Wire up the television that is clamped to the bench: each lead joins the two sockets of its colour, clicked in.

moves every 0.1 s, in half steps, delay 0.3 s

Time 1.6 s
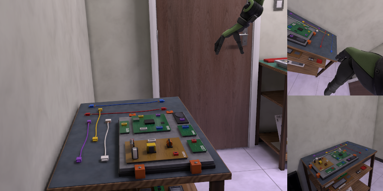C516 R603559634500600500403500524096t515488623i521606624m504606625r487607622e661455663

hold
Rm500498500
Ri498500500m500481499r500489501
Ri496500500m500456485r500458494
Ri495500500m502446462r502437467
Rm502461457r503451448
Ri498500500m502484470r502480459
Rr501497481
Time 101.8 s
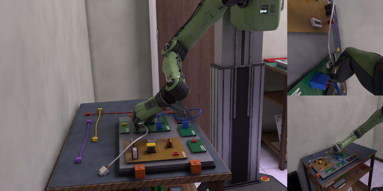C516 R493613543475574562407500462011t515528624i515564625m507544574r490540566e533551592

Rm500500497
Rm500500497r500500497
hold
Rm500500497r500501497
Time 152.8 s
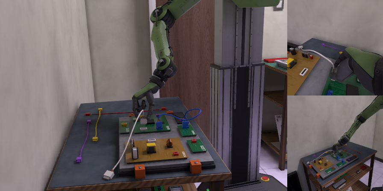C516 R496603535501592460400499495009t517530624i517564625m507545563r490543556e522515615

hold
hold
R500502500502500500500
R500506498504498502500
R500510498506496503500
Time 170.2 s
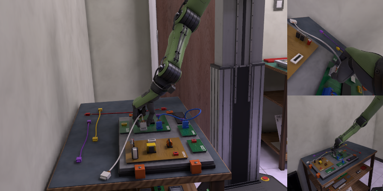C516 R496610535498600507400498497008t513532624i515564625m507545563r490543556e545518588

R502512504
hold
R501514506
hold
Rt509539481i508461480
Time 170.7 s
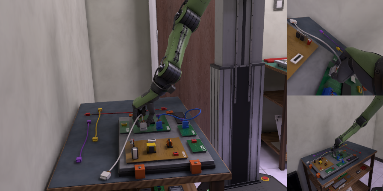C516 R496610535498600507400499497008t513532624i515564625m507545563r490543556e545518587

Rt507539481
hold
hold
hold
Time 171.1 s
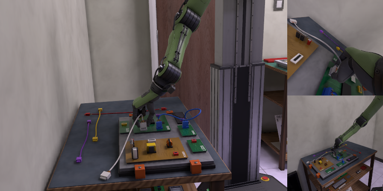C516 R496610536498600507400499497008t513532624i515564625m507545563r490543556e545518587

Rt508540479i508459478
R501514506500502498500t509542478i509458477
R501514506498504498500i509458476
R501514506498506498500i509457476
R501514508
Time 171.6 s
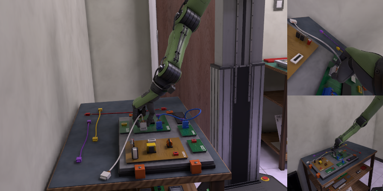C516 R496610536498600507400499497008t512532623i515565625m507545563r490543556e546518587

R501514508500502498500
hold
R501516508
hold
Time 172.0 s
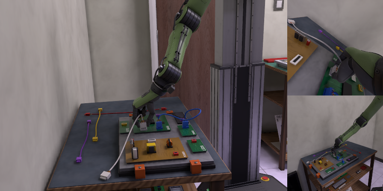C516 R496610535499600506400499500007t511533623i515565625m507545563r490543556e546518587

hold
hold
Rt510544474i510453472
Rt511545473i511452471
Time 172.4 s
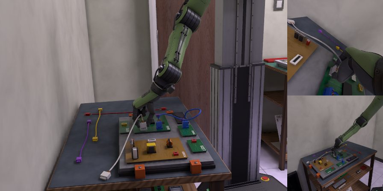C516 R496611535499600505400499500007t511533623i515566625m507545563r490543556e546518587

R501516510500502498500
hold
R499516510
hold
R497516512
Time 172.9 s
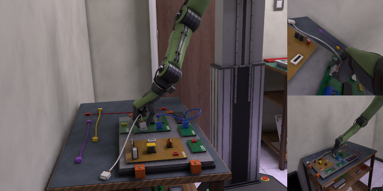C516 R496611536499600505400499501006t511536622i515568625m507545563r490543556e546518587

hold
R497518512
hold
hold
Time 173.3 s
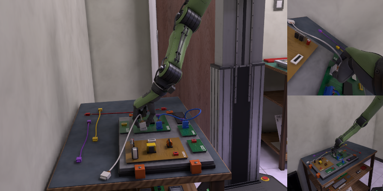C516 R496611536499600505400499501005t511537621i515569625m507545563r490543556e546518587

R497516510t510540476i511449471
Rt509539478i510450473
Rt509538479i510451474
Rt509537480i510452475
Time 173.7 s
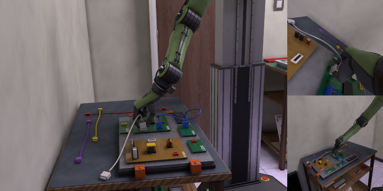C516 R497611536499600505400499501005t512537622i515569625m507545563r490543556e546519587

hold
R495516509500500498500t508536480i509453476
hold
R497516510
Rt508536481i509454477
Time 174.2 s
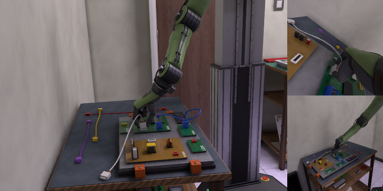C516 R497611536499600505400499501006t512536622i515569625m507545563r490543556e546519587

hold
R497518510
hold
hold
hold
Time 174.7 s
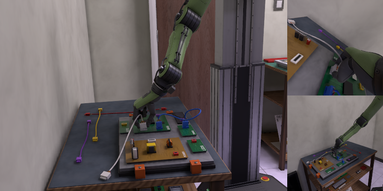C516 R497611536499600504400499501006t512536622i515569625m507545563r490543556e546519588

R497508508506500499500
R498464500528500503500t507531485i507460482m500500501r500499501
R499410492552502506500t504511496i503478494m500499505r500498504
R501392488550502506500t502489501i500500499m499501507r500498508
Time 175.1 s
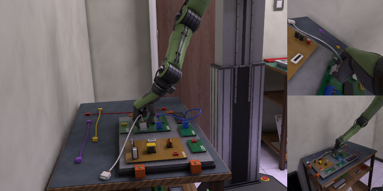C516 R497611536499600504400499500006t512536622i515569625m507545563r490543556e546519587

R509434495528500501500t502484501i500508500m499499509r500500507
R506474501512500499500t501484501i499511500r500499506
R500488500506500499500t500490501i499508501m500499504
R498484498508500501500t500497500i500502500
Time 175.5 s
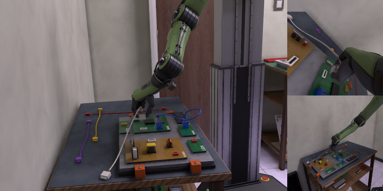C516 R496598535496596529400496500010t514531623i515566625m507545567r490541560e544516583

R498470496512500501500t500501500
R502452496516500500500i500499500
R502436496520500500500
R500436496518500500500
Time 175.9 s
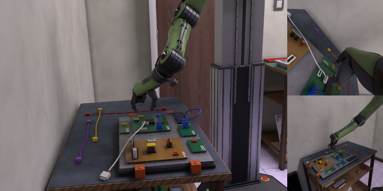C516 R497593535497593537400496500028t515517624i515576625m506544574r490540566e543514581

R498446498516502500500
R498464500
R500482500504500500500
hold
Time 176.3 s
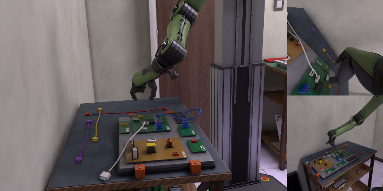C516 R497581535496587548400496499027t515518624i515576625m506544574r490540566e541511579

R502500502
hold
R500506504502500498500
R499518510509500493500
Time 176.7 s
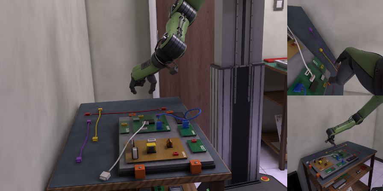C516 R497577535496586551400496500027t515518624i515576625m506544574r490540566e541511579

R498526516511500489500
R498526518511500489500
R498520514509500491500
hold
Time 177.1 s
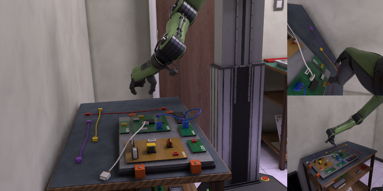C516 R497579536499584554400499500027t515518624i515576625m506544574r490540566e542511577

hold
hold
R500504502
R500518500e500518502
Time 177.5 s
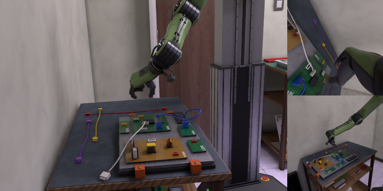C516 R496583539504581559400505500027t515518624i515576625m506544574r490540566e543511574

R502536500e500538502
R500550500e500548502
R500554498e502548498
R500552498e502548498
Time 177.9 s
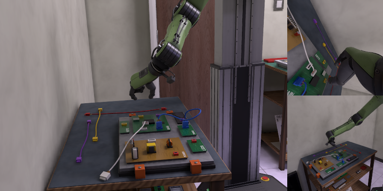C516 R497586539503581559400504500027t515518624i515576625m506544574r490540566e543514575

R500544498e500546502
R500530500e496540504
R500514500e498522504
hold
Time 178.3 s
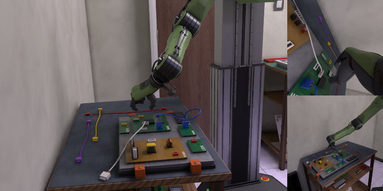C516 R496597539504581558400505500027t515518624i515576625m506544574r490540566e544524574

hold
hold
hold
R502512504498500500500
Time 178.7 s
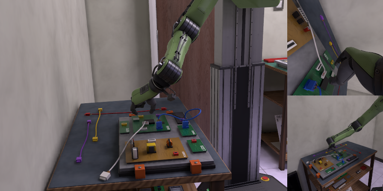C516 R496599539503581559400504500027t515518624i515576625m506544574r490540566e543527575

R503524508496500502500
R504534515494500501500
R504538515492500501500
R502538514492500501500
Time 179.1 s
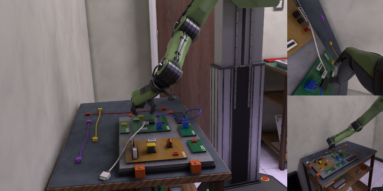C516 R497601540503582558400504500027t515518624i515576625m506544574r490540566e544528575

R502534514
R503526510496500500500
R501520508496500500500
R500514504
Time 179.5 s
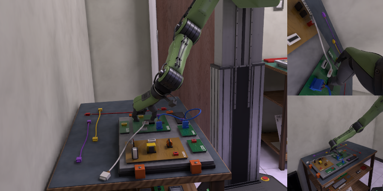C516 R497609542502584554400503499027t515518624i515576625m506544574r490540566e545530577

R500508504
hold
hold
hold
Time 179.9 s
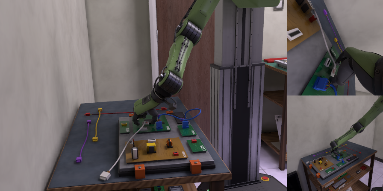C516 R497612543503585552400503499027t515518624i515576625m506544574r490540566e546531578

Rt500505500i500495500
hold
Ri500495500
Rt500504500i500495500
Ri500495500
Rt500504500i500494500
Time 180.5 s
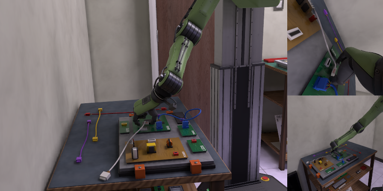C516 R497612544503585552400503499022t515521624i515573626m506544574r490540566e546531578

Rt500504500i500494500
Rt500504500i500494500
Rt500504500i500494500
Rt500506499i501493498m500500499r500500499
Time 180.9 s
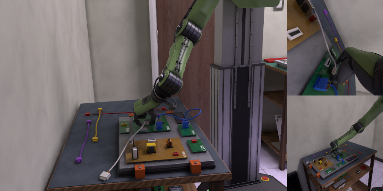C516 R497612544503585552400503499015t515525624i515567626m506544574r490540566e546531578

Rt501514496i502486495m500500497r500500497
Rt502521493i504481492
Ri503482493m500500497r500500497
Rt502521494i503480493m500500497r500500497
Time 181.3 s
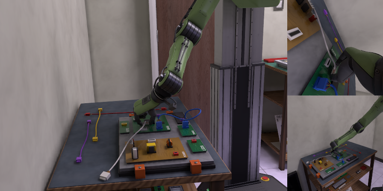C516 R497612544503585552400503499011t515527625i515563626m506544574r490540565e546531578

Rm500500497r500500497
Rm500500497r500500497
hold
Rm500500497r500501497
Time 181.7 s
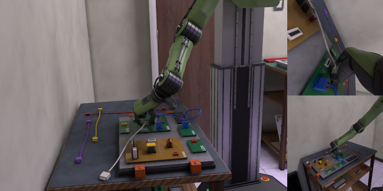C516 R497612544503585552400503499010t515528624i516563625m506544570r490540562e546531578

hold
Rm500500497
Rr500501499
hold
Rm500501499r500501499
R500496500
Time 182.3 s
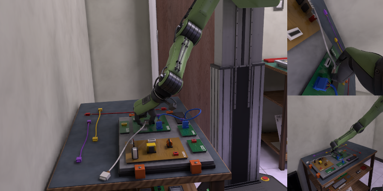C516 R497612544503585552400503499010t515529624i517563626m506544564r490541557e546531578

R500482500e500484504
R500466500e500466504
R502450500498500500500e497456506
R502446502e497454506
R500448502e498454504
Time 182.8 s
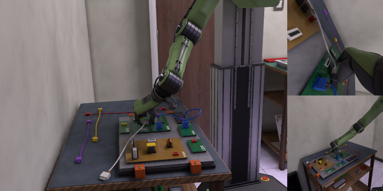C516 R497611544502585552400503499010t515529624i517563626m506545563r490542556e546530578

R500458502e502454498
R500474500e502468496
hold
R502500500
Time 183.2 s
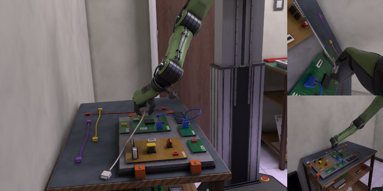C516 R497599544502585552400503499010t515529624i517563626m506545563r490542556e545518579

Rt503520493r500501500
hold
hold
R500500498493502505500t503519494i502480493
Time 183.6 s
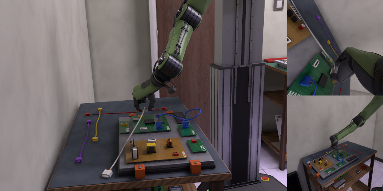C516 R497597544502586552400503499010t515529624i517563626m506545563r490542556e546516578

R499502494483506510500t503518495i502481493
R497506490468506516500t502517495i502482494
R497508490456504519500
R497512492446494516500t501517495
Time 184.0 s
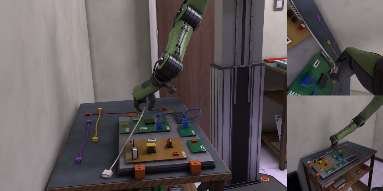C516 R497597543502586550400502500010t516529624i516563626m506545563r490543556e545516579

R497514494443484507500
R499516494444480498500t501516495i503483494
R497518494447482492500
R497522494449490484500
